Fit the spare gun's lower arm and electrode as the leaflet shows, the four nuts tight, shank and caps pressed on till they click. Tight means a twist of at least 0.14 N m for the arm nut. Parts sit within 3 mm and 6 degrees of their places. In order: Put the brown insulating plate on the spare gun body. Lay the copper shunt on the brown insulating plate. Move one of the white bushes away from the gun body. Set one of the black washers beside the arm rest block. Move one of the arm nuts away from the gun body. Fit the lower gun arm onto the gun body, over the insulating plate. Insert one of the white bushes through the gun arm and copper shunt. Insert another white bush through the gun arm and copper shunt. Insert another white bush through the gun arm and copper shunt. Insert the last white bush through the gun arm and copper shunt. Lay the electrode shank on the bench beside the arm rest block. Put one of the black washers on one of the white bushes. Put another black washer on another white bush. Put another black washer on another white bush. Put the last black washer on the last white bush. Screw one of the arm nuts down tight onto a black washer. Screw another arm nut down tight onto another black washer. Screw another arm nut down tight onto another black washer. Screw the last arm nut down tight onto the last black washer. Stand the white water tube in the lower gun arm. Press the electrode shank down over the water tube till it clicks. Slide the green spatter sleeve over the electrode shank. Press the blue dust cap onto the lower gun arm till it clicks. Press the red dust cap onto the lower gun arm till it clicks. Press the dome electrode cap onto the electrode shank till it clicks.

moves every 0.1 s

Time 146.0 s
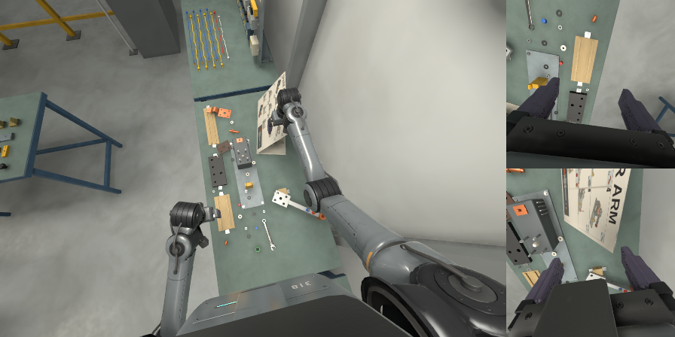C571 R532684361500600500598500521094e553634273 L452680258500600500402500479094e442647171

hold
R500497500502500500500
R501492499504500501500
R502484497509500502500
R502474496515500503500
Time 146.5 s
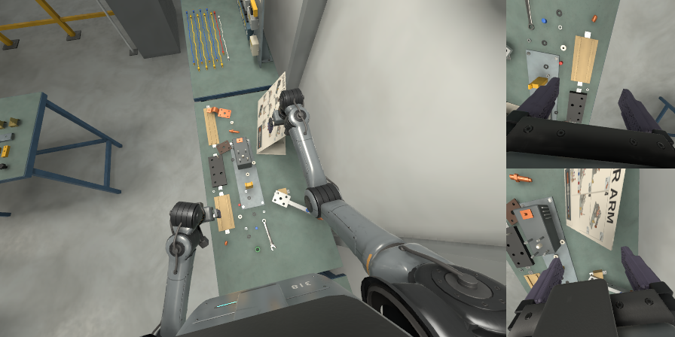C571 R532678360498599511598500521094e554637269 L452680258500600500402500479094e442647171

R502467494519500504500
R502462494521500505500
R502459494522500505500
R502459493522500505500
R503458493522500505500
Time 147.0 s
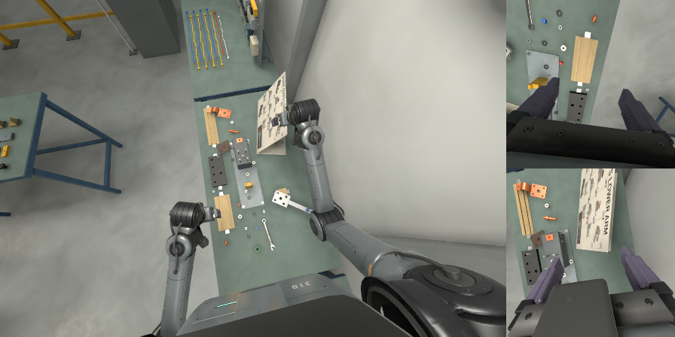C571 R534657357490587549598500521094e559646252 L452680258500600500402500479094e442647171

R503458493522500505500
R503457493522500505500
R503457493522500505500
R503456493523500505500
R503456492523500505500
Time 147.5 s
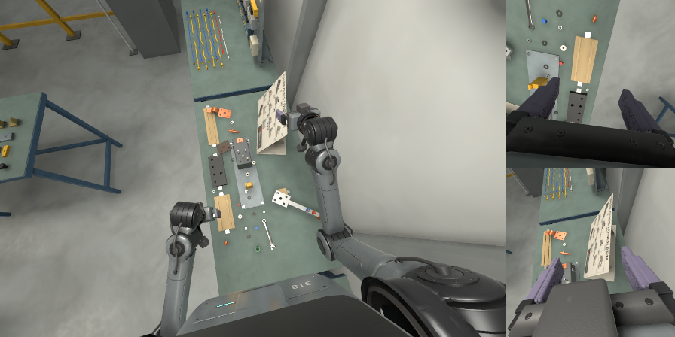C571 R535633353483558580598500521094e565650237 L452680258500600500402500479094e442647171

R503456491522500505500
R503456491522500504500e523501482
R503457491522500504500
R503460492521500505500
R502469493516500504500
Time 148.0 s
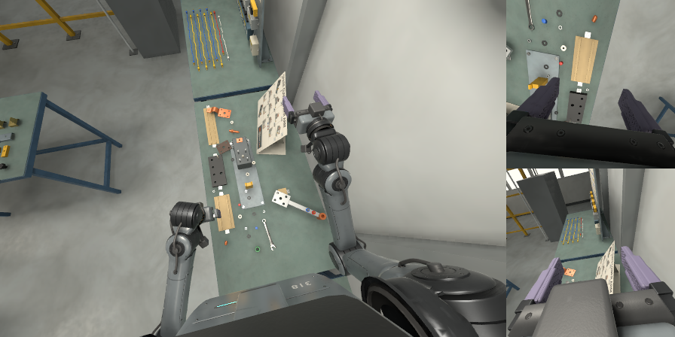C571 R537610348480521596598500521094e574651227 L452680258500600500402500479094e442647171

R502479495511500502500
R501488498506500501500
hold
hold
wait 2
B500501498
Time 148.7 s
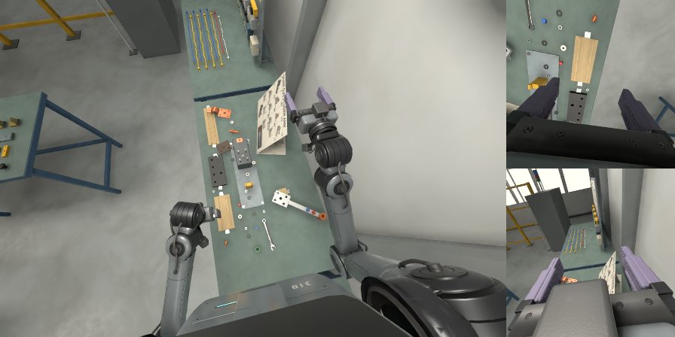C571 R537606347480514597598500521094e575651225 L452680258500600500402500479094e442647171

B499508489
B497520474
B495534458
B493544445
B493549437
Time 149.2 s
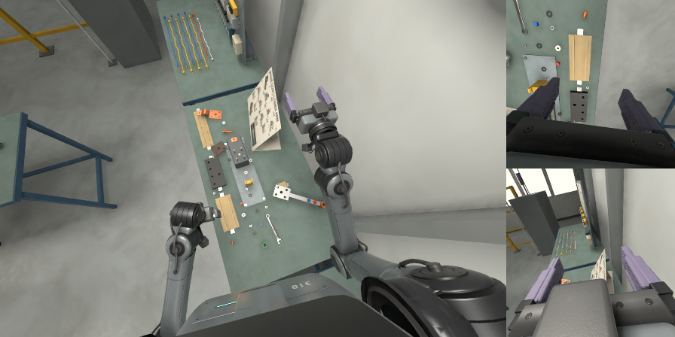C571 R537606347479514597598500521094e577651228 L452680258500600500402500479094e445647170

B494551434
B494549437
B494542446
B496531459
B498519475
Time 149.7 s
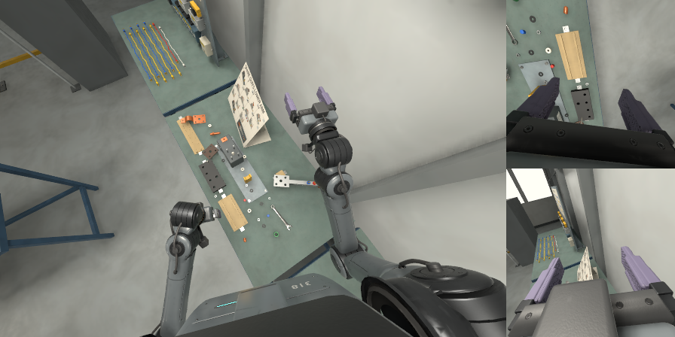C572 R537606347480514597598500521094e576651226 L452680258500600500402500479094e444647170

B499507490
B499501493
B498500484
B497502472
B496504461
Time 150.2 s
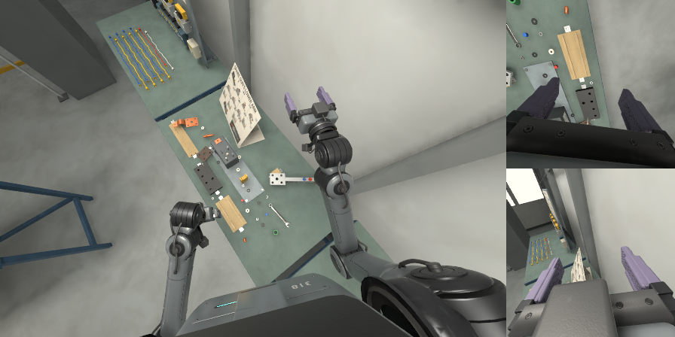C571 R537606347480514597598500521094e575651226 L452680258500600500402500479094e443647170

B495506452
B494507444
B493508436
B493508430
B492508426
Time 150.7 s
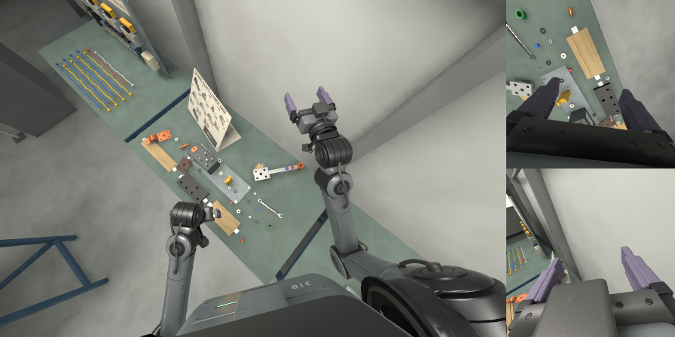C571 R537606347479514597598500521094e575651227 L452680258500600500402500479094e443647169

B492509423
B492509422
B492509422
B492509424
B493508428
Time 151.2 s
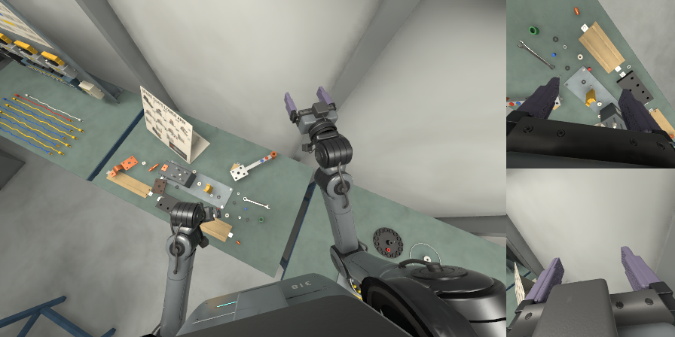C571 R537606347479514597598500521094e575651227 L452680258500600500402500479094e443647169

B494507432
B494507438
B494506446
B495505455
B496504464
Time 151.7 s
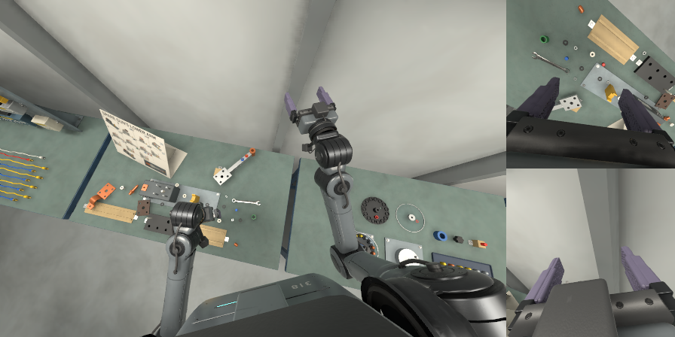C571 R537606347479514597598500521094e575651226 L452680258500600500402500479094e443647170

B497503473
B499502484
hold
hold
hold
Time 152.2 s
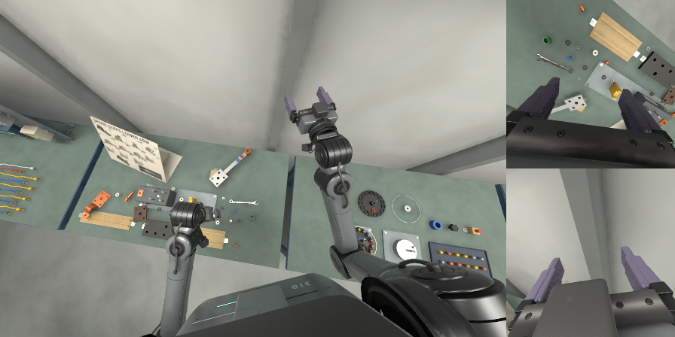C571 R537606347480514597598500521094e575651225 L452680258500600500402500479094e442647171

hold
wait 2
L501500502501501500500
L503499506502503501500
L505498511503505501500
L507497516504507501500
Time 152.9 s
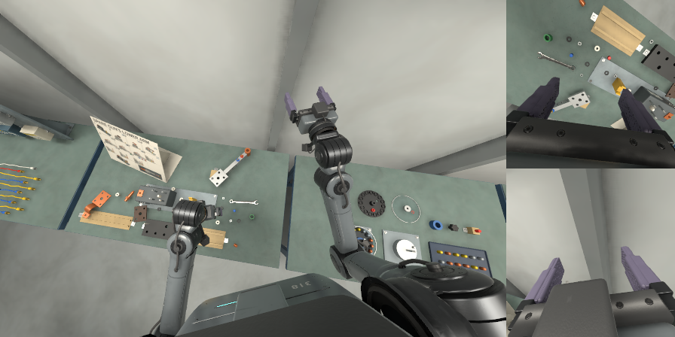C571 R537606347480514597598500521094e575651225 L453680261499600503401500485094e441648172

L511496520506510502500e489503515
L513495524508513503500e484503518
L515494527508515503500e484503521
L518493529509517504500e484503524
L520492531510519505500e481502526
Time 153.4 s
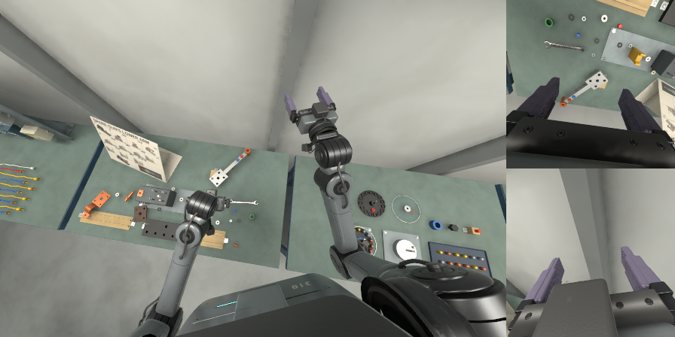C571 R537606347480514597598500521094e575651225 L462677276495598519401493512094e433650183

L522493530511521506500e479500529
L523494530511523507500e478498531
L523495528511524508500e476496533
L521497526511525510500e474493534
L519501523510526511500e473489534
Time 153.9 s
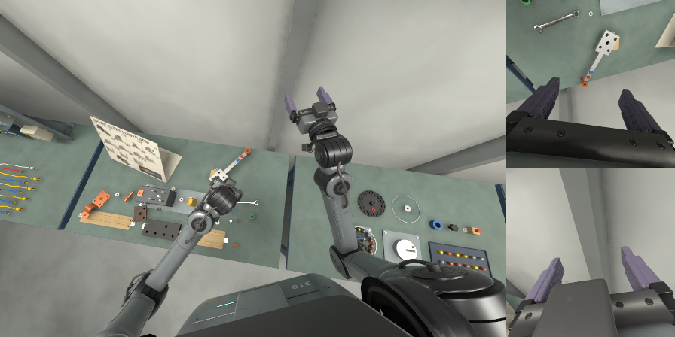C571 R537606347480514597598500521094e575651225 L474674291493591542419471550094e420648202

L516505520509527512500e472486535
L511508518508527514500e471483535
L505512516507527515500e472480534
L502515514505528516500e473476532
L499517513504530516500e475474530
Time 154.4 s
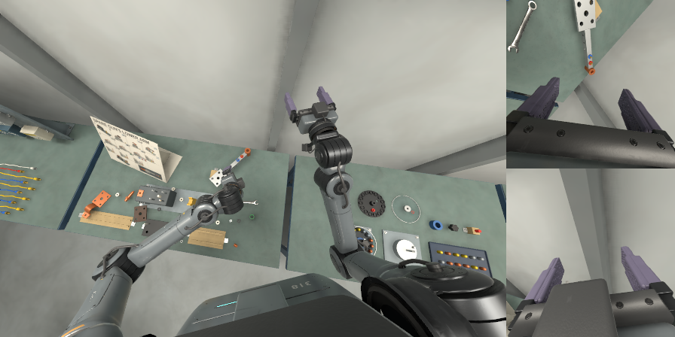C571 R537606347480514597598500521094e575651225 L478680300495582556466445576094e405637222

L498518512503531515500
L498519510502533515500
L500520506500535514500e482469529
L498521503498536514500e485468529
L495521499497536514500e487468526
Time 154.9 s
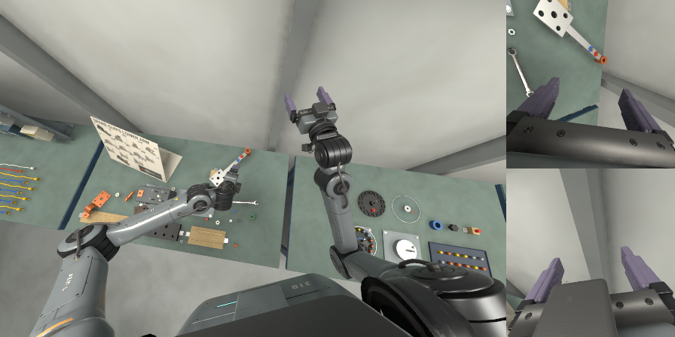C571 R537606347480514597598500521094e575651225 L477691304509582557534444575094e394621238

L490521495495536513500e489468523
L482520493493534513500e490467521
L474518492492531513500e491467519
L467516490491528512500e492467517
L460513490490525512500e492467515
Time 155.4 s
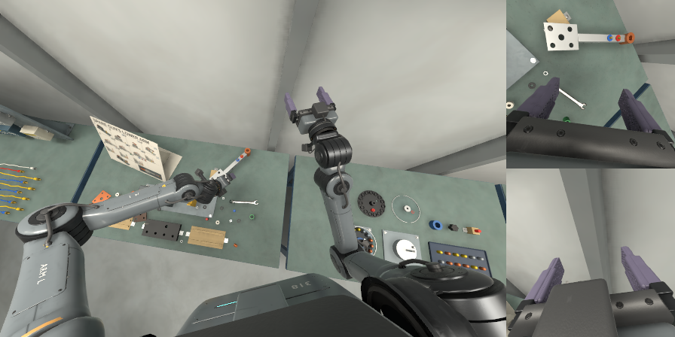C571 R537606347480514597598500521094e575651225 L463701300517592536583467545094e389603249

L456509491489522511500e494468513
L455505491489518510500e495470510
L455501491490515509500e496472508
L456499491490513508500e496475506
L458497492490511507500e497477505
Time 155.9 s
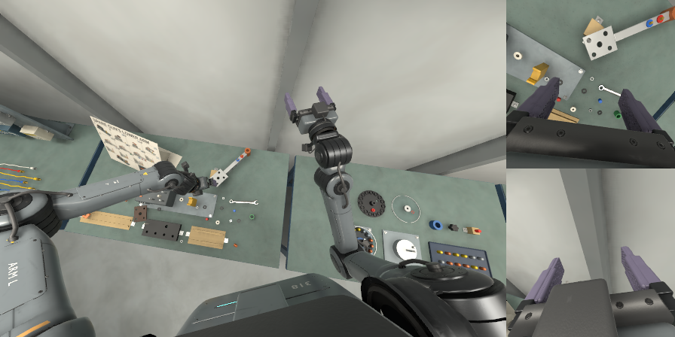C571 R537606347480514597598500521094e575651225 L439703295508599514597489520094e385587254

L462495492491509506500e498480504
L467493493493507505500e498481503
L472494494494505504500e498484502
L478494496495504503500
L484495497496503502500
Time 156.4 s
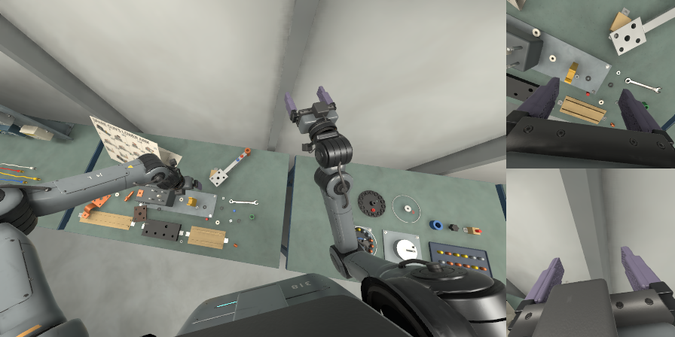C571 R537606347480514597598500521094e575651225 L423699292501600502600499510094e384577255

L490497497
L496499499499500501500
hold
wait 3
L500500500
hold
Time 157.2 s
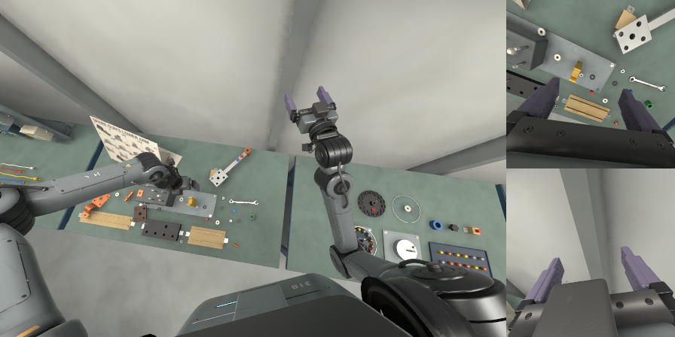C571 R537606347480514597598500521094e575651225 L421699291500600500600500509094e383576255

Re499504503 Le500499501
R500499500
Re498508507 L500499500e498503499
Re498510509 Le497504497
Re498512510 Le497505497
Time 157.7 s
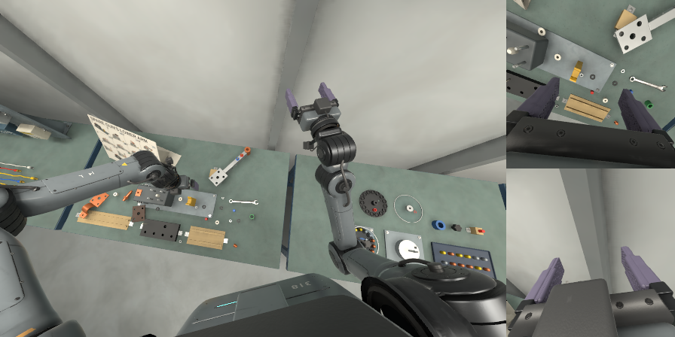C571 R537601347480514597598500521094e574650228 L421695291500600500600500509094e383573254

Re497512510 Le497504497
Re496513512 Le497505497
Re496514513 Le497506497
Re496515515 Le497507497
Re496516516 Le496507496
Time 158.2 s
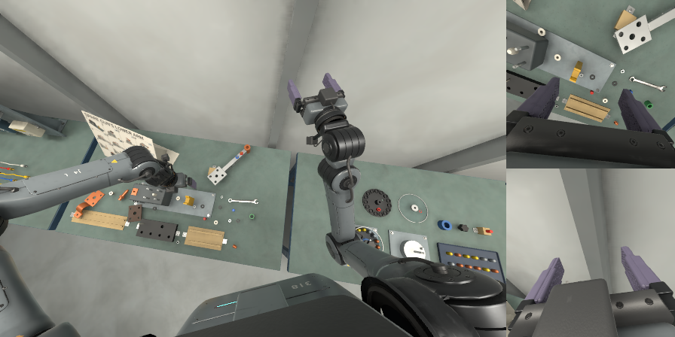C571 R537593347480514597598500521094e573649234 L421686291500600500600500509094e381568253

Re495516518 Le496508496
Re495516519 Le497508496
Re495516520 Le497508496
Re495515521 Le497509495
R500499500e496515522 Le497509495
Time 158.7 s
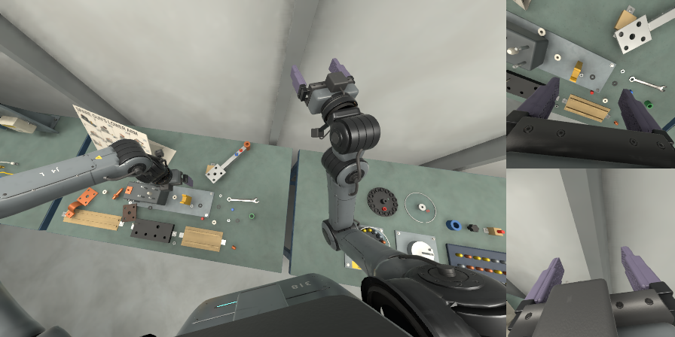C571 R537582347480514597598500521094e570647245 L421675291500600500600500509094e379561250

Re496514522 Le497509495
Re496513522 Le497510495
Re496512522 Le497510495
Re496511522 Le498510495
Re496511521 Le498509495
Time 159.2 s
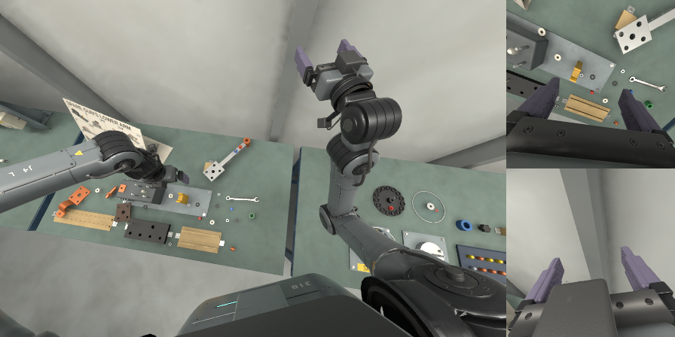C571 R537571347480514597598500521094e568643257 L421664291500600500600500509094e377555247

Re495510521 Le499509495
Re494509521 Le499510495
Re494508521 Le499510495
Re494508521 Le499510495
Re494507521 Le499511495
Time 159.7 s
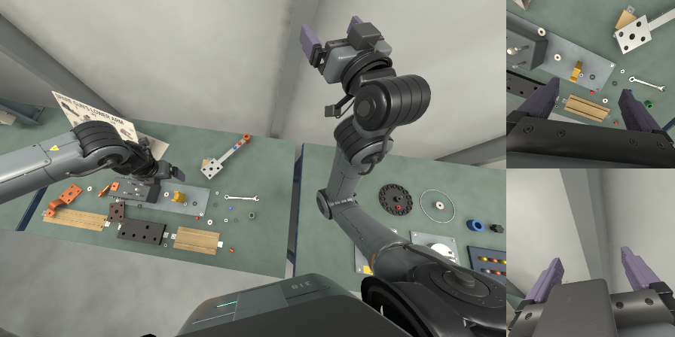C571 R537559347480514597598500521094e564637268 L421653291500600500600500509094e376549244

Re494506520 Le499511495
Re495506519 Le500510495
Re495505519 Le500511496
Re495505518 Le500511495
R500500500e495504517 Le500510495
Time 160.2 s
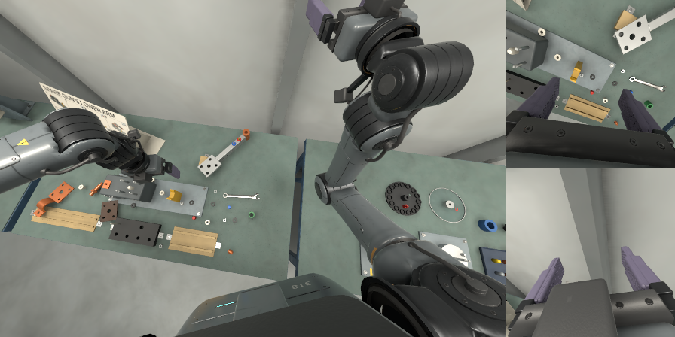C571 R537548347480514597598500521094e561629279 L421642291500600500600500509094e375544241

Re495504516 Le500510496
Re496503513 Le500509497
R500500500e497502510 L500501500e501507498
Re497502507 Le501505498
Re498502506 Le500505499
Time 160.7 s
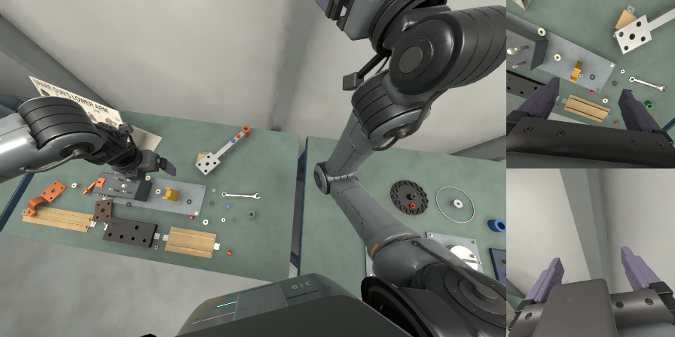C571 R537541347480514597598500521094e559623285 L421634291500600500600500509094e375541239

Re499501505 Le500505499
R500501500
Re499501502 Le501502499
hold
hold
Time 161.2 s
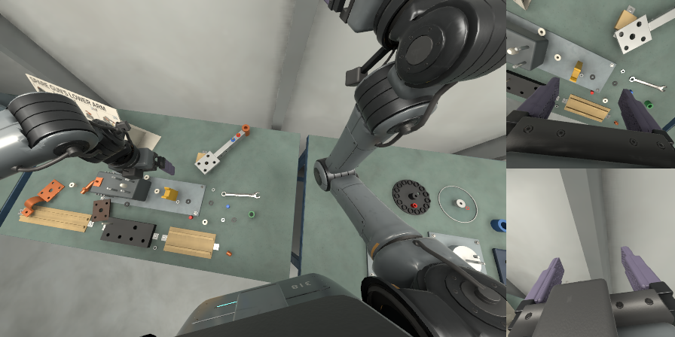C571 R537539347480514597598500521094e559621287 L421632291500600500600500509094e375541239

hold
hold
hold
R500502500
R500505500e500505500 L500500500e500503499
R500508500e500509501 Le500505498
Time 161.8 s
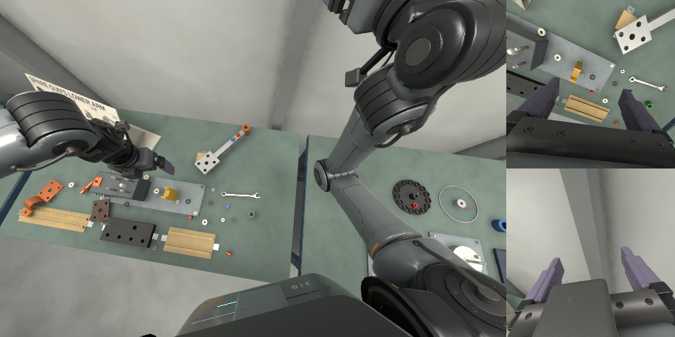C571 R537539347480514597598500521094e559621287 L421631291500600500600500509094e375540238

R500511500e500511501 Le501507497
R500514500e500514501 L500499500e501507497
R500516500e500516500 Le501509496
R500518500e500518500 Le501510496
R500519500e500519500 Le502511496
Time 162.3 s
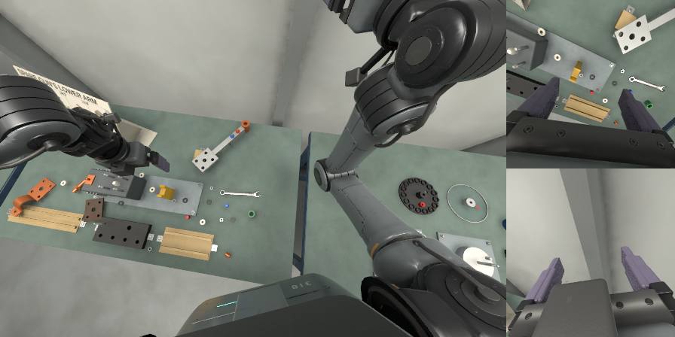C571 R537539347480514597598500521094e559620287 L421622291500600500600500509094e376535236

R500520500e500520500 Le502512496
R500520500e500520500 Le502511496
R500520500e500520500 Le502511497
R500519500e500519501 Le503511497
R500518500e500518501 Le503511497
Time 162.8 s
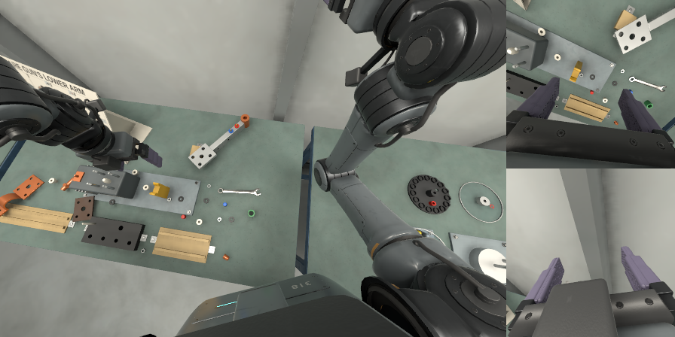C571 R537539347480514597598500521094e559620287 L421611291500600500600500509094e377531234

R500516500e500516501 Le502510498
R500513500e500513500 L500501500e502508498
R500511500e500510500 Le502506499
R500508500e500508500
R500504500
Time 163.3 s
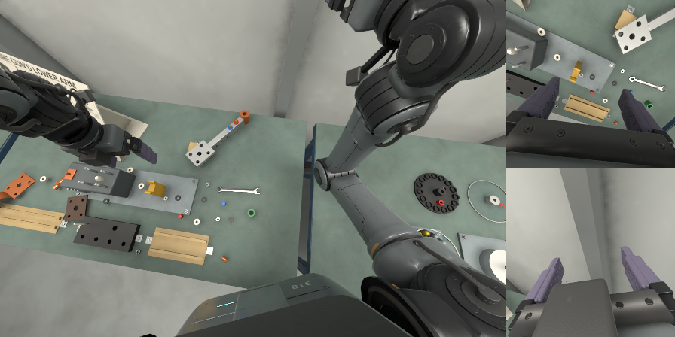C571 R537539347480514597598500521094e559621287 L421605291500600500600500509094e378529233

hold
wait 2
R500501500
hold
L498503499501499500489
L495507499502495501500e498498494
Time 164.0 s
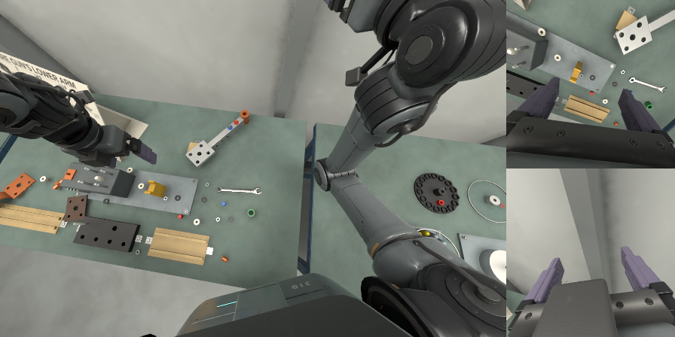C571 R537539347480514597598500521094e559621287 L421606291500600501599500511094e377529232

L487512497504487501500e496495486
L476514495508477501500e488501474
L466515492511467501500e480514467
L461514490511461501500e477523466
L459513490511458500500e479525466
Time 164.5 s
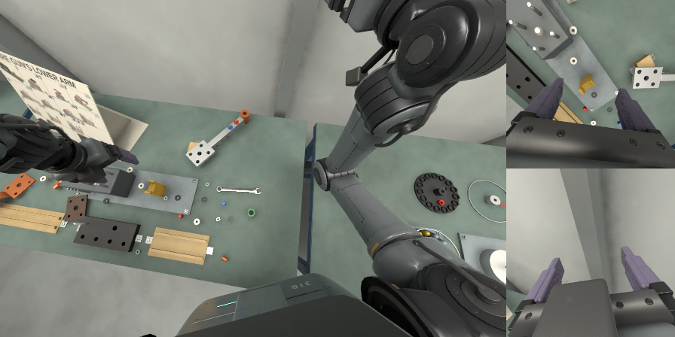C571 R537539347480514597598500521094e558621287 L404613288493599516578496562083e370533219

L457513489510457498500e482527467
L457513488510457497500e485528468
L457512488509458496500
L458512488508458495500
L458513488507459494500
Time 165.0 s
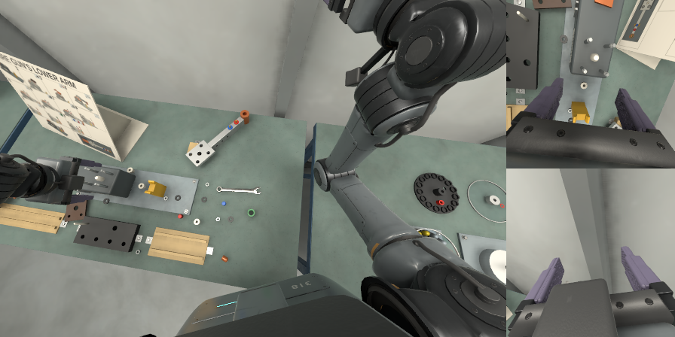C571 R537539347480514597598500521094e559621287 L381620281485596523508478597083e362549201

L458514487506460493500e497520477
L459514487505460492500e498515478
L459514488505460491500e499516481
L459517488503460490500e499516487
L460518488502461489500e500515492
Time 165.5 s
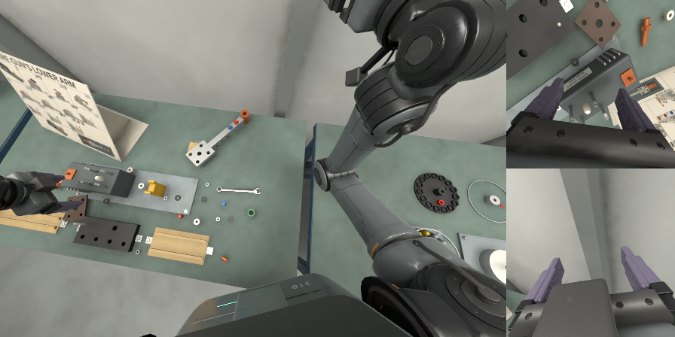C571 R537539347480514597598500521094e559621287 L358629275486597519435476572083e360560190

L460519486501460488500
L461522484500459488500
L461526484498459488500
Re500499500 L465530487497463489500e499499511
L471533490497469491500e499500515
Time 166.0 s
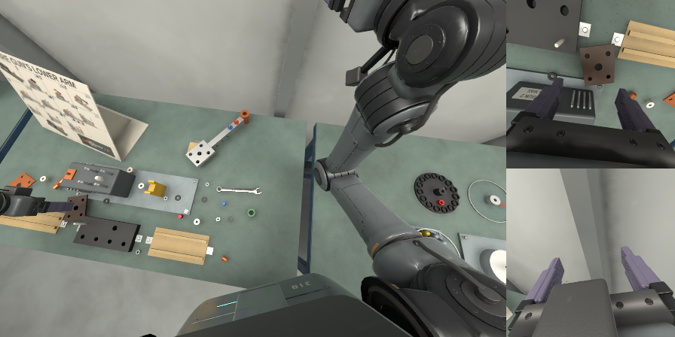C571 R537539347480514597598500521094e559621287 L338642267497599510401496510083e360563191

L478536492497475492500e498502517
L488527496498487496500e498504511
L496516499500496499500
hold
L500501500
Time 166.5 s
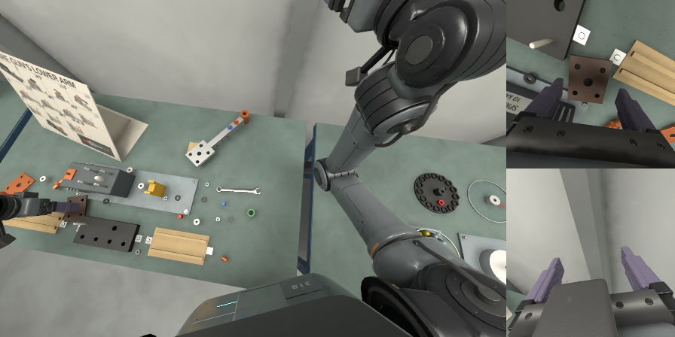C571 R537539347480514597598500521094e559621287 L333653265502600508400502491083e360564196

hold
hold
L501505503499499500500
L502510506499498500500
L503516507499497501500
L502520506
